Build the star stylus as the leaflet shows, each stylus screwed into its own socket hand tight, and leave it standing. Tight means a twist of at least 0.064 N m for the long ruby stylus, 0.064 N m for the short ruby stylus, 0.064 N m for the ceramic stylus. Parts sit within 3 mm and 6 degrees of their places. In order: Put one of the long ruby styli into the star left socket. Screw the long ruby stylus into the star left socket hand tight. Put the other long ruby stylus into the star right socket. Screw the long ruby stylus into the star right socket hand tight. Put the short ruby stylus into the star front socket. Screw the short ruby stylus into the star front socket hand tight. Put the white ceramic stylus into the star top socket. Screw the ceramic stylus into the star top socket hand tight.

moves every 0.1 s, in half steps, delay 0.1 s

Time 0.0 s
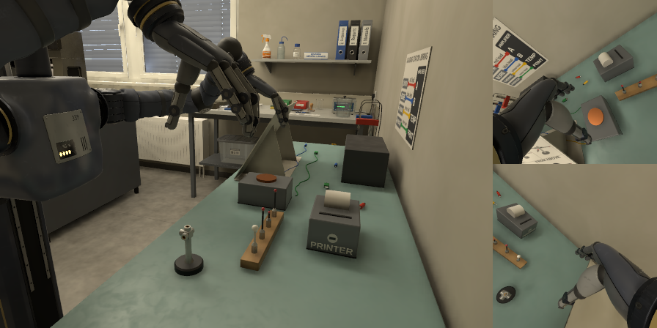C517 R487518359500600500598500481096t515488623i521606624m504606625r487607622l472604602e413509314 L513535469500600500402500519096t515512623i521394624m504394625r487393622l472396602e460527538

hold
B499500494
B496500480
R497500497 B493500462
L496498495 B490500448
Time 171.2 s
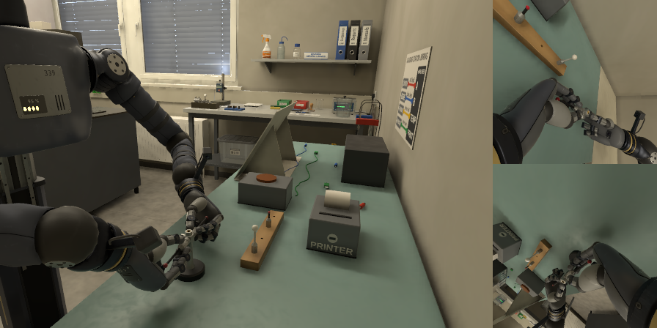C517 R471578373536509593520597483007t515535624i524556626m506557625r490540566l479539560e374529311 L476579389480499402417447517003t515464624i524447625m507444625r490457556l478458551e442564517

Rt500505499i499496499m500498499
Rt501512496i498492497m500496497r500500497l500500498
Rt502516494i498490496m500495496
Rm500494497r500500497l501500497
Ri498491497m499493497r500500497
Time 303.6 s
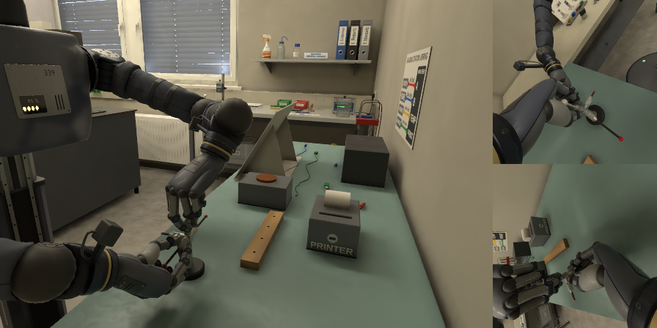C517 R471578374530500595568570479004t514536624i524554625m506556624r490543556l478542551e366536312 L474570382501600501572498570002t514463624i524443626m506447625r490458557l478459551e473531471

Lr499499499
hold
L500498500500498500500t501493498i499506498m500502499r500499500
L500498500502492499500t500498500i500501500m500501500r501500500
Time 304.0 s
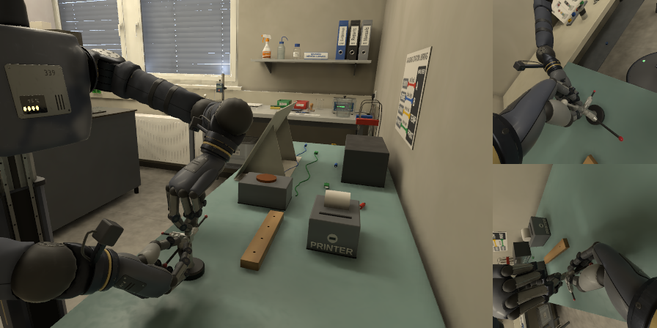C517 R471578374530500595568571479004t514536624i524554625m506556624r490543556l478542551e366536312 L474570382501600501572498570003t514463625i524443626m506446625r490457556l478458551e473531471

L501500502502474499500t500501500i500499500m500499500
L499500503501440497500t500502500i499497500m500497500
L499500503499414498500t500504500i500496500m500496500
L499500503499406498500i500497500e497518552
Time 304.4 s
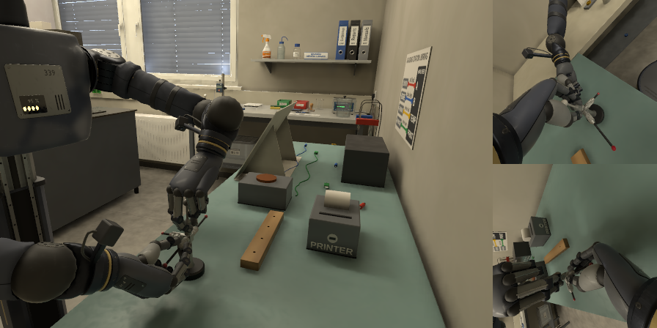C517 R471578374530500595568570479004t514536624i524554625m506556624r490543556l478542551e366536312 L474570382502600503546497589007t514465625i524441627m506443625r491457556l478458551e474532476

L498500501499406498500t500502500
L498500497498404497500
L498500497498404497500
L499500498499402498500t501499500m500499500r500502504l500501503
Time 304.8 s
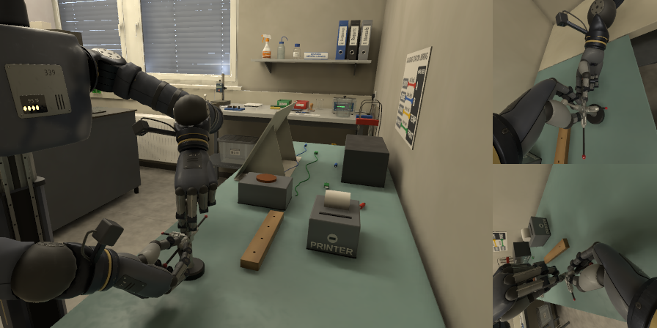C517 R471578374530500595568570479004t514536624i524554625m506556624r490543556l478542551e366536312 L474570383501600503475498597012t514467625i525438627m506442625r491457556l478458551e473536484

L499502498499394498500i499501499r499501504
L498502497498390497500t501493500i499509499m500505500r499502509l501502508
L498500497500406496500
L499500498501432497500t501497500m500505500
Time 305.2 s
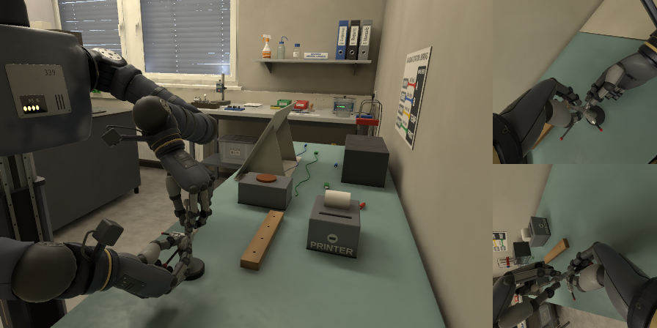C517 R471578374530500595568570479004t514536624i524554625m506556624r490543556l478542551e366536312 L473570382501600501414500551007t514465625i524442626m506443626r490460563l479460557e469542474

Lt501495499m500501500
L501502502503508501500t503489497i498505498m500502498
L501502502504556503500t503484495i498507497m500504497r500500497l500500497e522484543
L501502502504594503500t504481493i498509496m500506496
